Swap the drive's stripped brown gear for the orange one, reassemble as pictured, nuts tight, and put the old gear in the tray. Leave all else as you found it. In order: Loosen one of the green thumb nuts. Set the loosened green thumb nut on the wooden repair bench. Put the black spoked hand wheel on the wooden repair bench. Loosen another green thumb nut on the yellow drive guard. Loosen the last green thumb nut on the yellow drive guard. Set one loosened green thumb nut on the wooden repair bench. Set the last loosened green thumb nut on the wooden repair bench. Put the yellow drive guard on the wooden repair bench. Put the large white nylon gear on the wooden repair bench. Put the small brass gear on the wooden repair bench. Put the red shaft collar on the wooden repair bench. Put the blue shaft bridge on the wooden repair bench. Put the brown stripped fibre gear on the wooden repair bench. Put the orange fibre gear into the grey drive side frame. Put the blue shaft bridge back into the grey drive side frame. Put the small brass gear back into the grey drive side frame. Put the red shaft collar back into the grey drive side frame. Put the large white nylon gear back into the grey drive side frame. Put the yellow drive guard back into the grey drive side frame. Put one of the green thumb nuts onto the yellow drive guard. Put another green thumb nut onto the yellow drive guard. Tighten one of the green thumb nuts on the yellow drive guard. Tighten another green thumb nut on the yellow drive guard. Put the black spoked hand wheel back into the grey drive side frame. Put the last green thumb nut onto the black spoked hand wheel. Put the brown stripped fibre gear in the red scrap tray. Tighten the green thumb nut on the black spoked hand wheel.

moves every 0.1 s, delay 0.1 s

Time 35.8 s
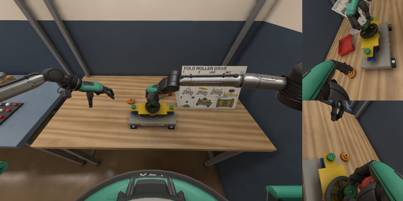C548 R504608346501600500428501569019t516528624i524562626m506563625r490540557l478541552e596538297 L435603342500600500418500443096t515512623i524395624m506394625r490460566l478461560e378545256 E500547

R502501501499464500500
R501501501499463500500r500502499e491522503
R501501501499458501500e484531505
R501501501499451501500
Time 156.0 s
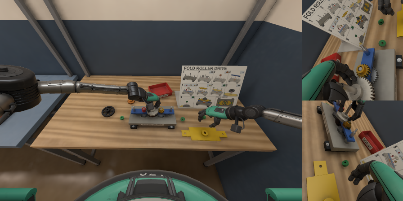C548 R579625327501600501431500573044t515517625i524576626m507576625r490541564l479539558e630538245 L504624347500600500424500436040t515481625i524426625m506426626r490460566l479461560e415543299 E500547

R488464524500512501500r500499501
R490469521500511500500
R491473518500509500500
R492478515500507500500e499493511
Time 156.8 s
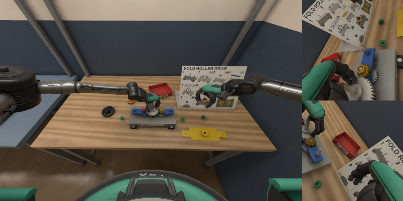C548 R572603342500600500453500588044t515517625i524576626m507576625r490540566l479539559e629534252 L504625347500600500424500436040t515481625i524426625m506426626r490460566l479461560e415543299 E500547

hold
Lt500494500i500504501m500506500
hold
Li500505500m500506500
Lt500495500i500507500m500506500
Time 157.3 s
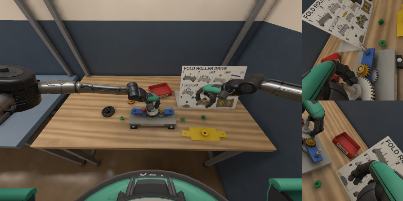C548 R572603342500600500453500588044t515517625i524576626m507576625r490540566l479539559e629534252 L504625347500600500424500436031t515476625i524429626m506431626r490460566l479461560e415543299 E500547

Lt500500499i500507500m500506500
Li500506500m500501500
Lt500495499i500502499m500503499
Lt501486498i499503499m500504498r500500498l500499498
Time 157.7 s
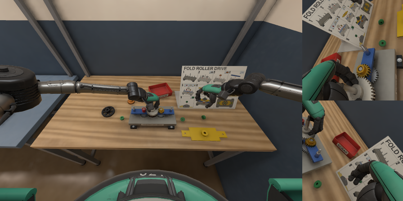C548 R572603342500600500453500588044t515517625i524576626m507576625r490540566l479539559e629535252 L504625347500600500424500436027t515477624i524435626m506435626r490460566l479461560e415543299 E500547

Lt502480496i499506498m500507497r500500497l500500497
Lt501485497i499506498l501500497
L500499500t501487497r500500497l501500497
L501497500r500500497
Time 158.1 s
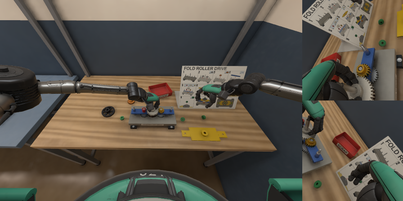C548 R572603342500600500453500588044t515517625i524576626m507576625r490540566l479539559e629535253 L504625347500600500424500436025t515474624i524435626m507435626r490460563l479461557e415543299 E500547

L500494500l500500498
L500489500r500500497l500500498
L500483500
L500478500r500499497l500499498
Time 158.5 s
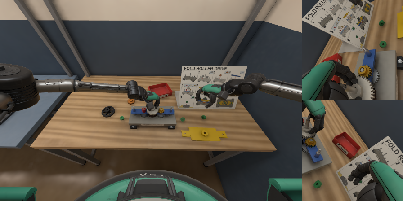C548 R572603342500600500453500588044t515517625i524576626m507576625r490540566l479539559e629535252 L504622347500600500424500436025t515474625i524435625m507435626r490460560l479461554e414542299 E500547

L500475500
L500474500t501486496r500499498l500499498e496484499
L501474500t501484496i499507498m499508497r500499498
L500475500t501482496i499508498l500499499
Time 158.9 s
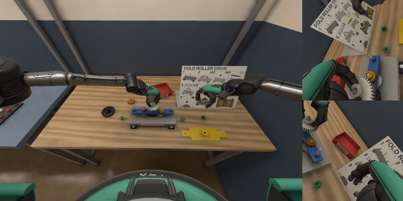C548 R572603342500600500453500588044t515517625i524576626m507576625r490540566l479539559e629534252 L504611347500600500424500436025t515474624i524435625m507435626r490459557l479460552e412536299 E500547

L500474500t502482495m499509496r499499499l500499499
L500474500r499498499
L500480500i499509497
L500490500
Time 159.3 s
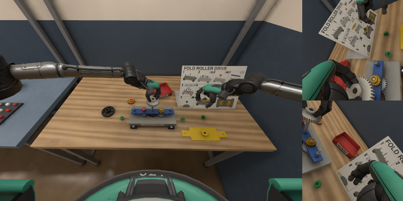C548 R572602342500600500453500588044t515517625i524576626m507576625r490540566l479539559e629534252 L504601347500600500424500436024t516474624i524435626m506435625r490458556l478459551e411531298 E500547

hold
hold
R492501501t500504500i500496500m500497500 L493498496
R484502501i500498500m500499500 L485496492
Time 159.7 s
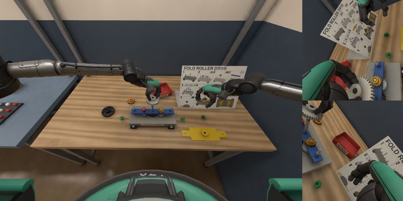C548 R571603342500600500453500588044t515517625i524576626m507576625r490540566l479539559e629534252 L504599347500600500424500436024t516474624i524435625m506435625r490457556l478459551e410530297 E500547

R476503502t500509498i499495499m500496499r500500499l500501499 L477496489500499500500e479494486
R471504502t500504500i500497500m500497500r500500501l500500501 L472498486
R465505503t500506499i500495499m500497499r500500499l501500500 L467502483500499501500
R460506503t500499500i500499500m500499500r500500501l501500501 L463509480499499501500
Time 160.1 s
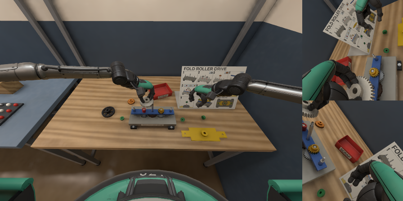C548 R561605343500600500453500588032t515524624i524571625m507572625r490540566l478539559e627535259 L494599342500600500424500435024t516474624i524435625m506435625r490457556l478459551e402530292 E500547

R455506504t500499500m500499500 L459514479499498500500
R452507504e480501537 L457519478499498500500
R450507504e477500538 L456522478
R452506504 L456523478499499501500e474507462
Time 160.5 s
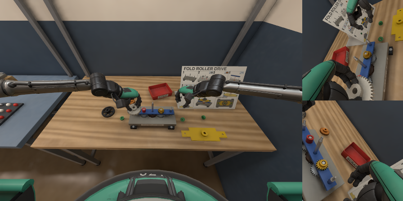C548 R542608345500600500453500588031t515524624i523570625m507570625r490540566l479539560e620535273 L476605333500600500426500433024t516474624i524435625m506435625r490457556l478459551e389532279 E500547

R456506504 L458526478499498501500e479508463
R460506503 L462529480e483508466
R468511502 L467536481499499500500e488508473
R475515502 L472540485499498500500t500482495i498509498m500508498
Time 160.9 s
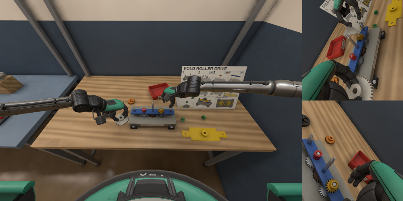C548 R524610346500600500453500588032t515524624i523570625m507570625r490540566l479539560e609536287 L460617324499600499427499431024t516474624i524435625m506435625r490457556l478459551e380536264 E500547

R483516502 L475538488
R490516501 L478535489499499501500
R496510500 L484532491500499501500t501488497i499507498m500506497
R499503500 L490529494500499501500
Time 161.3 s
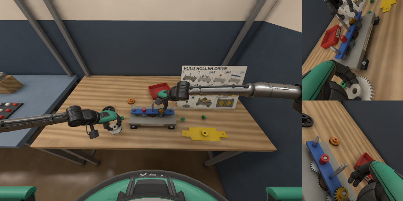C548 R518617347500600500453500588032t515524624i523570625m507570625r490540566l479539560e603540292 L449633318499600498429498430024t514474624i524435626m506435626r490457556l478459551e378539257 E500547

L496525497t502487497m500507497
L499521499t502484496i498508498
L500516500t502483495m500508497
L500511500t502484496m500507498
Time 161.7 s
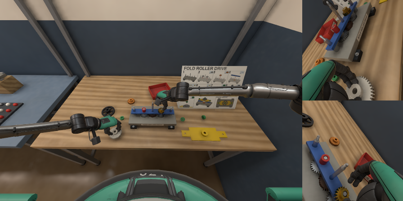C548 R517617347500600500453500588032t515524624i523570625m507570625r490540566l479539560e602541292 L448643317498600498429497430024t514474624i524435626m506435625r490457556l478459551e379543259 E500547

L500505500t502487497i499507498m500506498
L500502500
Lt502485496m500507498
Lt502483496i499508498
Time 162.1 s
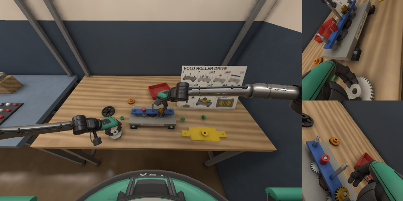C548 R517617347500600500453500588032t515524624i523570625m507570625r490540566l479539560e602541292 L448645318498600498429498430024t515474624i524435625m506435625r490457556l478459551e379544261 E500547

R500502500 Lt502486497i499506498m500506498
R501509500 L499500499t501495499i500502499m500502499
R501516500 Lt500501500i500499500m500499500
R501516500 L500499500t500502500i500499500m500498500
R500511500 L500499500500499500500t500502500i500498500m500498500
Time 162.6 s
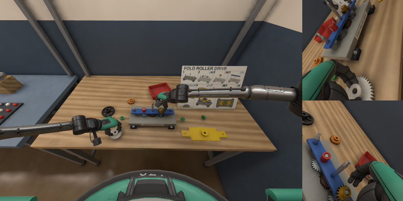C548 R518621347500600500453500588032t515524624i523570625m507570625r490540566l479539560e602543292 L448645317498600498429498429026t515475625i524434625m506434625r490457556l478459551e379544260 E500547

R500505500 Lt500502500i500498500m500497500
R500502500 L500499500500500500500t500505500i500494500m500494500r500501501l500501501
L500493500i500493500m500493500r500501502
L500485500500500500500t500503500r500502506l501502505
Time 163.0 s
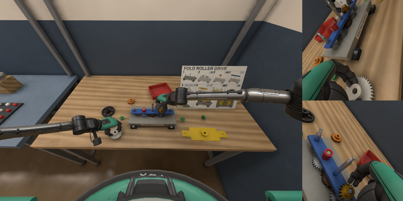C548 R518624347500600500453500588032t515524624i523570625m507570625r490540566l479539560e602545292 L448645317498600498430497429032t515478625i524431625m506431626r490457556l478459551e379544260 E500547

L498476503500497500500r500501504l501501504
L496471508500495500500r500502504
L493467515500493499500r500501505l500500502
L491465521501492499500
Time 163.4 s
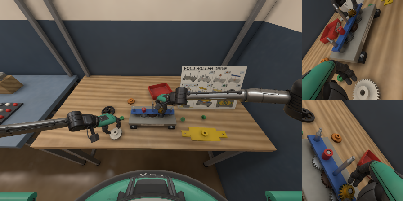C548 R518624347500600500453500588032t515524624i523570625m507570625r490540566l479539560e601545292 L447636319498600498432498426041t515481625i524426625m506425626r490459561l478460555e377541256 E500547

L488462527501491500500r500499503l500500502
L487461528500491500500r500500502
L488463527500492500500r500500501l501500502e499490500
L489466525500493500500e500491502
